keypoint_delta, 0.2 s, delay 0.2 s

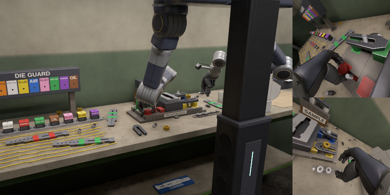R 343 384 1467, 0 100 0, -13 0 99, 34, tips 15 23 124, 24 73 125, 6 72 125, -10 40 66, -22 39 59. L 9 465 1395, 2 100 4, 100 -2 -4, 35, tips 16 -20 125, 24 -71 125, 6 -70 125, -10 -43 56, -22 -42 51. Base. Camera 518, 0 27 96, 100 -1 0

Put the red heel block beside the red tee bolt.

R500567500501500496499500505t500498500i500499500m500501500r500500501l500500501 L500488500516500499484500501t500507500i500491500m500490500r500502504l500501503 B500500500
